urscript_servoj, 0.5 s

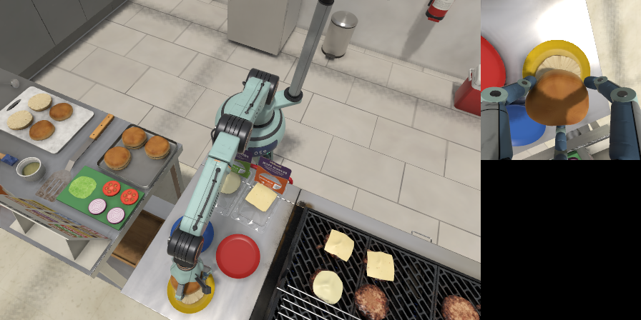R joints 40 61 40 3 67 57, 556 -470 84, 10 -10 -99, -15 -99 8, 84, tips 0 -51 147, 42 25 147, -43 24 147. Torso joints 317. Base. Camera 790 -442 1121, -49 24 -84, 35 93 5
servoj([0.6991, 1.0632, 0.7041, 0.0449, 1.1728, 1.0035])
rq_move(105)
set_thumb([0.000, -0.051, 0.147])
set_index([0.042, 0.025, 0.147])
set_middle([-0.043, 0.024, 0.147])
set_torso([0.317])
set_base([0.000, 0.000, 0.0000])

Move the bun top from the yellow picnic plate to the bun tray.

servoj([0.8413, 0.7940, 1.1975, 0.0897, 0.9939, 0.6647])
rq_move(114)
set_thumb([0.000, -0.049, 0.147])
set_index([0.040, 0.023, 0.147])
set_middle([-0.040, 0.024, 0.147])
set_base([0.000, 0.000, -0.0001])
